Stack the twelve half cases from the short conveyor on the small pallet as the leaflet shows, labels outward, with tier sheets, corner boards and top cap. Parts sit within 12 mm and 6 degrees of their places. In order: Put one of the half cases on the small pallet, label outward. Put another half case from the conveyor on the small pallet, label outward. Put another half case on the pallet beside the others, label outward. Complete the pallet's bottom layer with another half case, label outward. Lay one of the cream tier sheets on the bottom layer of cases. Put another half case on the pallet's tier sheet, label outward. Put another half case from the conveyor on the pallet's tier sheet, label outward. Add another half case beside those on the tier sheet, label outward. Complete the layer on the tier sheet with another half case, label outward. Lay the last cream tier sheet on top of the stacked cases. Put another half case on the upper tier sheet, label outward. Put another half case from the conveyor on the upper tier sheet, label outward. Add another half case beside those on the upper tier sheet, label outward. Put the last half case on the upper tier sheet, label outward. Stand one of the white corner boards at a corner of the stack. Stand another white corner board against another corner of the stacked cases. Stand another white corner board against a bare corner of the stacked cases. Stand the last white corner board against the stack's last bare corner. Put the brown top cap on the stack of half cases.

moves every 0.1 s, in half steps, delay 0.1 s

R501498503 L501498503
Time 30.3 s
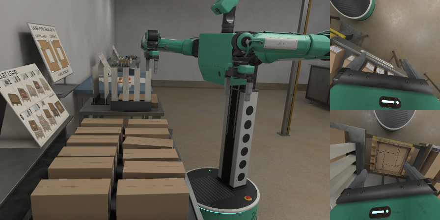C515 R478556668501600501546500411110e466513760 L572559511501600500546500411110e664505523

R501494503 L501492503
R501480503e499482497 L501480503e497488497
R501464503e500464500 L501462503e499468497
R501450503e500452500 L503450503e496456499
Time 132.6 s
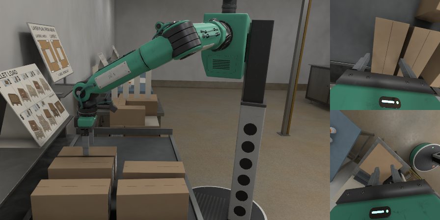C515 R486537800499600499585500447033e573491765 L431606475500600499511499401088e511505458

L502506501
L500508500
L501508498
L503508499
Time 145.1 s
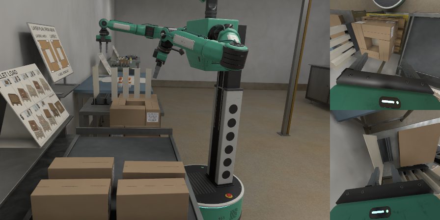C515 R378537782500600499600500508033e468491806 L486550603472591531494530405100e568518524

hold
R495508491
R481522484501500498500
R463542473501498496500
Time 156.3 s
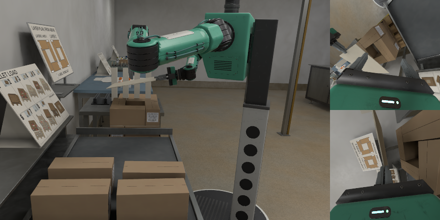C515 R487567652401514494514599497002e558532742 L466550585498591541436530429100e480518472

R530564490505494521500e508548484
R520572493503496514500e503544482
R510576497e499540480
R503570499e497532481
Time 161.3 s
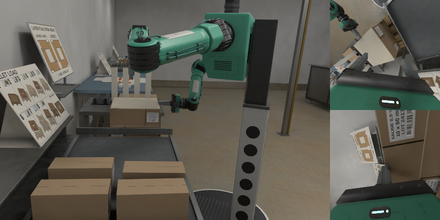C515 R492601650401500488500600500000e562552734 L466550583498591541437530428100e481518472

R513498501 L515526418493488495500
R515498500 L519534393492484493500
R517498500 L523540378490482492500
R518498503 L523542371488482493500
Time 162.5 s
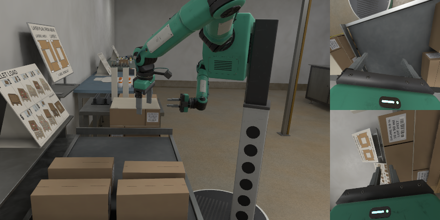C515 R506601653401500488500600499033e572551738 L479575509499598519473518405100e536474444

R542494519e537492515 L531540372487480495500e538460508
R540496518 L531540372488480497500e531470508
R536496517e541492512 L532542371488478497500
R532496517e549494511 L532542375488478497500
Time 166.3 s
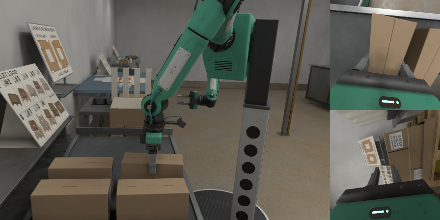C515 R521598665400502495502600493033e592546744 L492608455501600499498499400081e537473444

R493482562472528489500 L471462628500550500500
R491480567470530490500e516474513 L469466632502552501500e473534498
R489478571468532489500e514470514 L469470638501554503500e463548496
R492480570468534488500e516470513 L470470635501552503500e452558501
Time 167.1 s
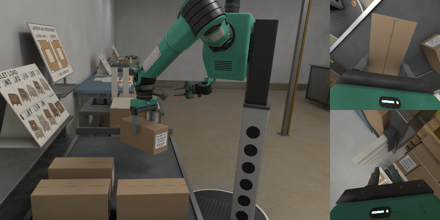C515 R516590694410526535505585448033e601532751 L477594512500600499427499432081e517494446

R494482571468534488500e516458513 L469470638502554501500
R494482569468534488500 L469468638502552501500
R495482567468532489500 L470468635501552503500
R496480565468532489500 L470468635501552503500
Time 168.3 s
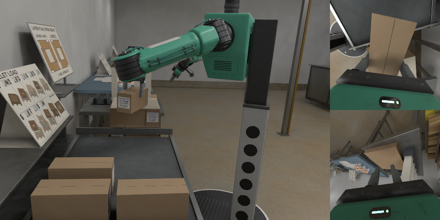C515 R511577733456576548469537412039e611510755 L457579596499600500408500539081e464530503

R496454537468532488500 L470468630501552503500e464486630
R498450533468532488500 L469466632501552503500e473478633
R496448533468534488500 L469466634502552501500e481472635
R496450533468532488500 L469468632502550501500e491468632
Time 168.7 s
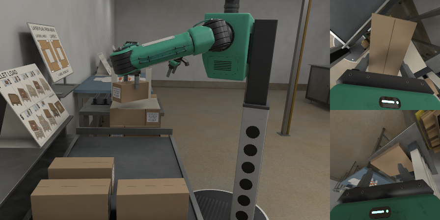C515 R510568741474589537451521415075e610506755 L450573624499600500430499572081e456528532

R496448533468532488500 L467468631502552501500e501466634
R495448530468532488500 L470468630502552501500e512464634
R494450526470530488500 L471476622501548503500e521466631
R496456522474526490500 L474484610503544503500e529470623
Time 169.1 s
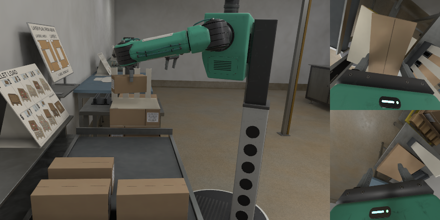C515 R508558749490598519433507426075e606504756 L444568653500600500463500593081e456521560

R498464516480520492500 L478498582504534501500e530484593
R497468512485516494500 L484510556502524501500e529492569
R499478508491512496500 L490516526502512501500e519502540
R499484504494508498500 L495514507e510504519
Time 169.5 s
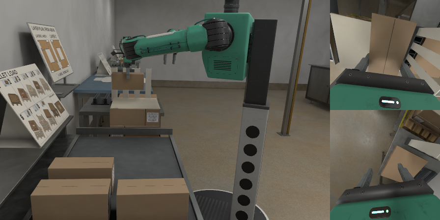C515 R507549754499600503421501438075e601503756 L439569673500600501490499599081e462517582

L498508495e504504506
Le502498505
R503498497500500500500
L501494496
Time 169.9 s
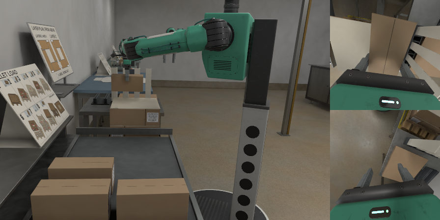C515 R507548755499600501420500440075e600503756 L439571674500600501490499600081e462517582

hold
hold
R502496494 L500492494
L501492492
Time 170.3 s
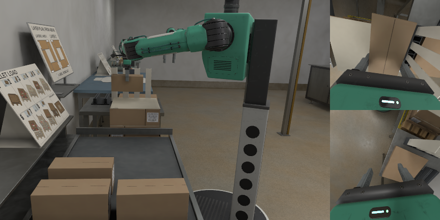C515 R507548755499600501420500440075e600503756 L438571674500600501490499599081e462517582

hold
hold
hold
L504502495
L507514492499500502500
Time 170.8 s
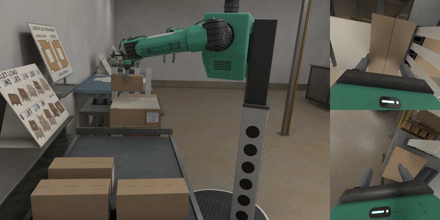C515 R507548754499600501420500440075e600503756 L438571673500600501490499599081e462517582

L511532489497498501500
R502496494 L513542488
L513542488498498499500
L511536489
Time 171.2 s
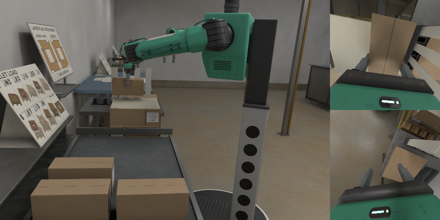C515 R507548754499600501420500440075e600503756 L440580672500600500489500599081e463523580

L507522492
L504508495
L503498497
L503498497
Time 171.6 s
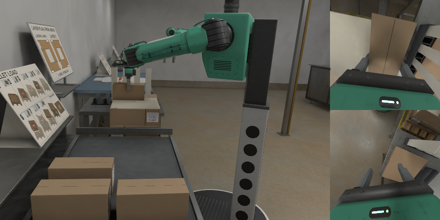C515 R507548754499600501420500440075e600503756 L441585671500600499489501599081e463525580

hold
hold
L503500497500500500519
hold
L501498496
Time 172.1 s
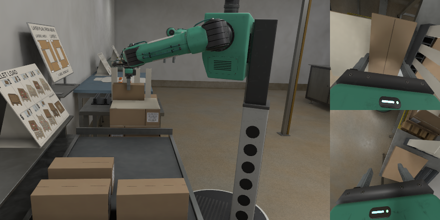C515 R507548754499600501420500440075e600503756 L441585671500600499489501599097e463525580

L500494496
L501482496
L501466496
L501436496
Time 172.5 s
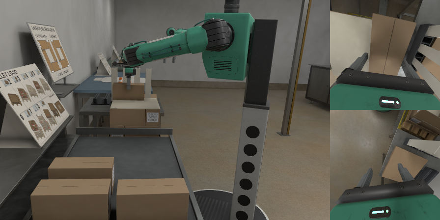C515 R507548754499600501420500440075e600503756 L441583671500600499488501599100e463524580

L502412494
L500400483500494500500e485450490
L501404466500488500500
L498434435500476500500
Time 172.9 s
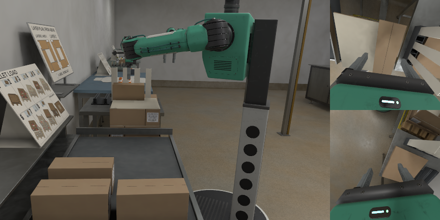C515 R507548754499600501420500440075e600503756 L441565669500600499486501599100e460517578

L498464407500464500500
L495496382500454500500
L496516367501446498500e481528380
L498526359499442497500e489530369
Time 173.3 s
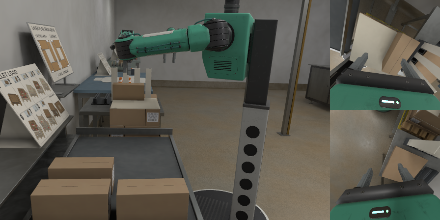C515 R507548754499600501420500440075e600503756 L440559649499600500459500591100e455516561

R503498499 L496526357499442497500e498526368
L498528359498444499500
L496528359500442500500
L496528359501442498500
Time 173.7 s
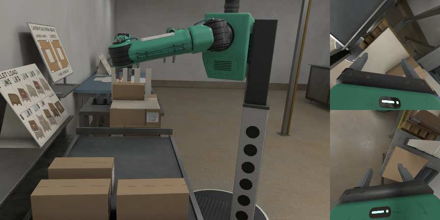C515 R507548754499600501420500440075e601503756 L440564620499600499425500567100e454521532

L496528359499442497500
L498526359499444497500
L498526359500444500500
L498526359500444500500e558490381
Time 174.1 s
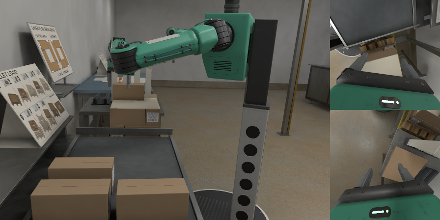C515 R507548754499600501420500440075e601503756 L439570590500600500405500530100e461525504

L498526359499444497500e562480387
L497524361499444497500
L495524360500442500500
L497524361500444500500
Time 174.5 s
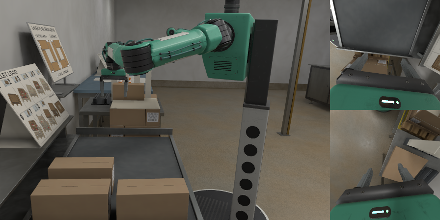C515 R507548754499600501420500440075e600503756 L438576561501600500401501489100e475521479

L497526361500444500500
L497526361500444500500
L496524363501444498500
L496524363501444498500
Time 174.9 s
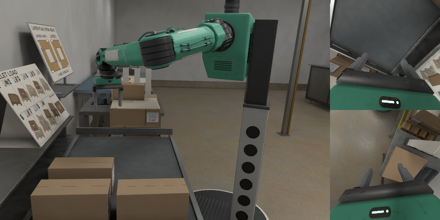C515 R507548754499600501420500440075e600503756 L437582527501600500417501444100e496511457

L496524363500444500500
L497524361500444500500
L498522364500444500500
L498524364498444499500
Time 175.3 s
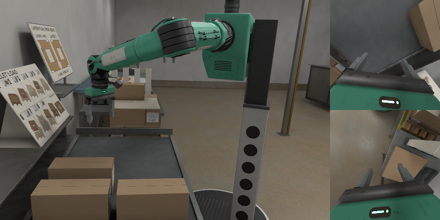C515 R507548754499600501420500440075e600503756 L436587501501600501442501418100e506504451

L497524366498444499500
L496524363500444500500
L497524366500444500500
L497522376500450500500
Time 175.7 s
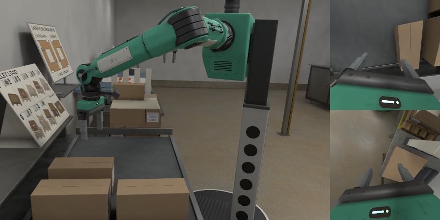C515 R507548754499600501420500440075e600503756 L435592472501600501480501402100e514496447

L497516398499458502500
L501510427499470502500
L501506453498480499500
L501502477
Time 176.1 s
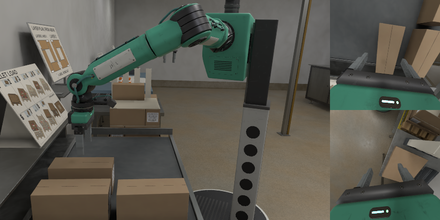C515 R507548754499600501420500440075e600503756 L434596452501600501509501400100e515495447

hold
L502498501499500502500
hold
hold
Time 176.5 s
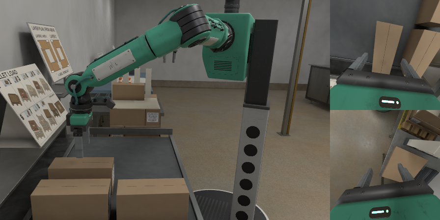C515 R507548754499600501420500440075e600503756 L434596451500600500510500401100e515495447

hold
hold
L501498503
L502498505
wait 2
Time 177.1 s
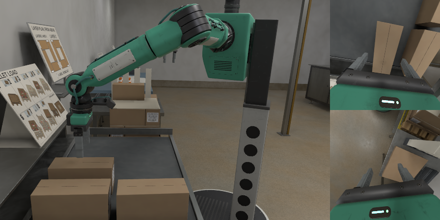C515 R507548754499600501420500440075e600503756 L434596452500600500510500401100e515495447

hold
L500510500
L498524499
L498544499498500499500
L498560499
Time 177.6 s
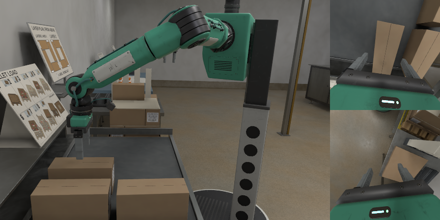C515 R507548754499600501420500440075e600503756 L434598452500600500510500401100e514496447

L499564497
L501558498
L502542501
L502524501
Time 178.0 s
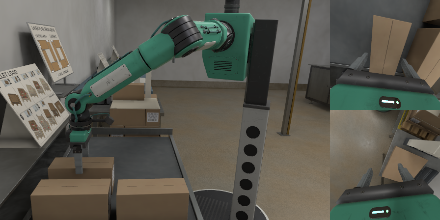C515 R507548754499600501420500440075e600503756 L433612451501600500510500401100e510503449

L502510501
hold
hold
L502498501500500500467
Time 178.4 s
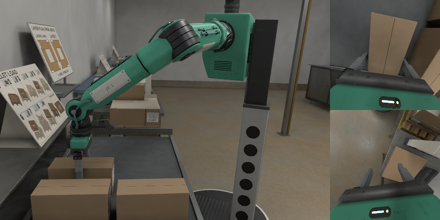C515 R507548754499600501420500440075e600503756 L433615451501600499510499401100e508505450

hold
hold
hold
hold
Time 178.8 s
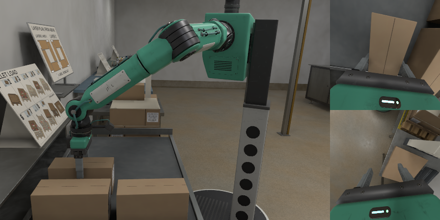C515 R507548754499600501420500440075e600503756 L433615451501600500510500401081e508505450

hold
L503482499
L502466501
L501440509500502500500
L502420522500506500500
L501414546499512502500
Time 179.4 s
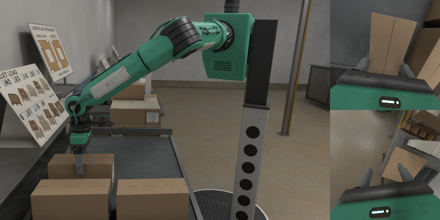C515 R507548754500600501420500440075e600503756 L433610452501600500510500400081e510502449

L500424571499516502500
L498444603500524500500
L498462620500530500500
L499472633502534501500
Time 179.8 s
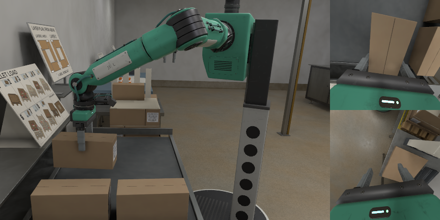C515 R507548754499600501420500440075e600503756 L433596466501600499498499400081e513498448

L499474633502532501500
L498474635501532503500
L500474636499534502500e451536526
L500472636500534500500
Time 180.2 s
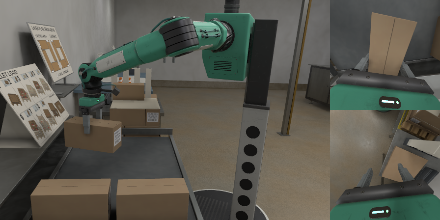C515 R507548754500600501420500440075e600503756 L432592494500600499474499403081e507504450

L498472637502534501500
L499476633502534501500
L498474635502534501500
L500472636500532500500e427542564
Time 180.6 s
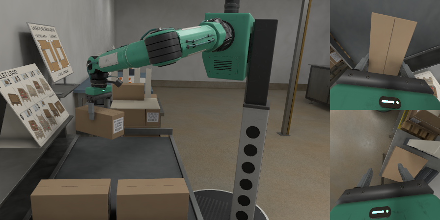C515 R507548754500600501420500440075e600503756 L431587522500600499451499413081e495512458

L500474631500532500500e426536572
L498472635501534503500e427538581
L501474634502534501500e429532588
L500474631502532501500
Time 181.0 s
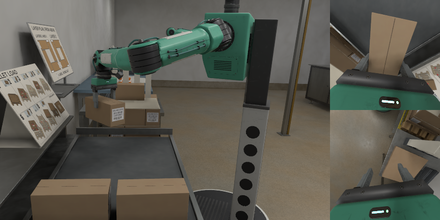C515 R507548754499600501420500440075e600503756 L430583555500600499429499430081e477522478

L498474630501532503500
L500474631501534503500
L502474632500534500500
L500474631500532500500e448504619
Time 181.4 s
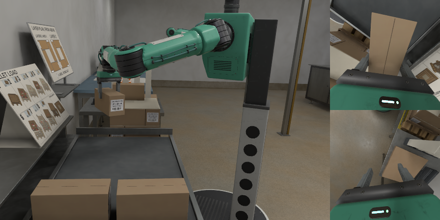C515 R507548754499600501420500440075e600503756 L429579579499600499415499447081e467526494

L499474633502532501500e454494622
L499472633501534503500
L500474625501532503500
L499474611502528501500
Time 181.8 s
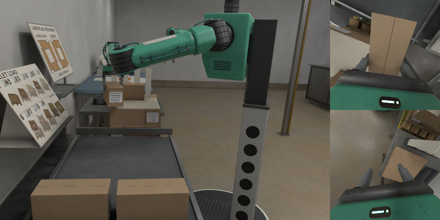C515 R507548754499600501420500440075e601503756 L429575608499600499405499470081e457526520

L500478592502524501500
L500482565502516501500
L500488539500510500500
L499492514
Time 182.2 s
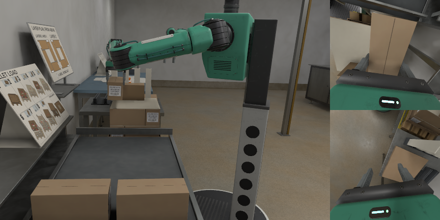C515 R507548755499600501420500440075e601503756 L428571629499600500401499487081e454524539

L501492503502502501500
hold
hold
hold
